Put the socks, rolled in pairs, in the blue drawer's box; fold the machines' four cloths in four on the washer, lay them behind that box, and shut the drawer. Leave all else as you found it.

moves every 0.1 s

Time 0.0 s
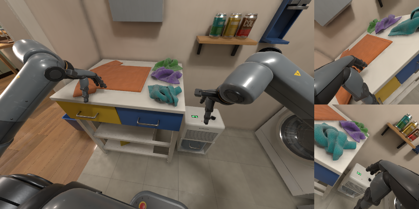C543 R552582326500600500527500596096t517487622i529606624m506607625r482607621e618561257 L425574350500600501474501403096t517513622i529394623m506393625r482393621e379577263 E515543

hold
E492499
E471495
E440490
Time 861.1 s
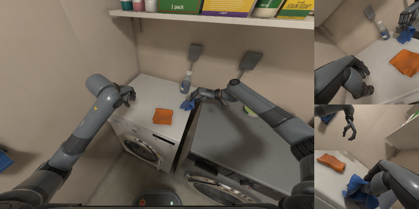C546 R559621375455586523423450539000t517536625i524553625m506553627r487547621e613574272 L462601352503600509470510405031t517477624i526429625m506429625r485429621e408608267 E500546

R480482501498498496500
R477484501498498496500
R474484501498497495500
R472485500498497495500
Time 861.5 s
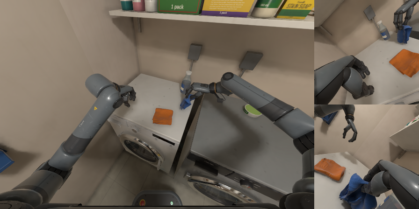C546 R550614376461590519418456537000t517536625i524553625m506553626r487547621e612569276 L462600352503600509470510405031t517477624i526429625m506429625r485429621e408608267 E500546

R471485500498497496500
R471486499498497496500
R471487498498497496500e493488513
R471489497499496496500
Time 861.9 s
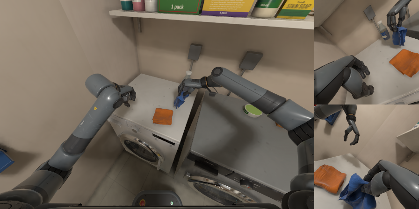C546 R537608375466593514414463535000t517536625i524553625m506553626r487547621e609565282 L462601352503600509470510405031t517477624i526429625m506429625r485429621e408608267 E500546

R471492495499496496500
R470495491499497497500
R470498489499497498500
R471499488500497498500
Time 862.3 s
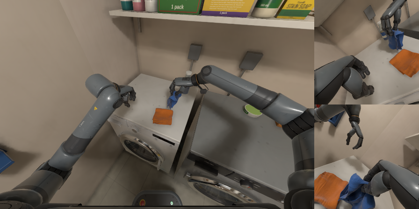C546 R524606372469595511411468531000t517536625i524553625m506553626r487547621e606563286 L462601352503600509470510405031t517477624i526429625m506429625r485429621e408608267 E500546

R470500487500497498500
R470499487499497498500e492496509
R470500487499496498500e491494510
R470500487500496498500
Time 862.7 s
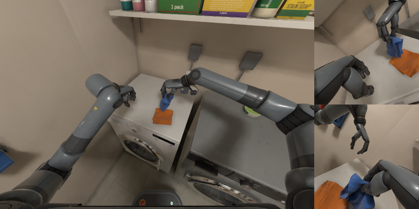C546 R511606367472596508408471526000t517536625i524553625m506553626r487547621e603562290 L462601352503600509470510405031t517477624i526429625m506429625r485429621e408608267 E500546

R470500487500497498500
R470500487499497498500
R470499487499497498500
R472500488500497498500
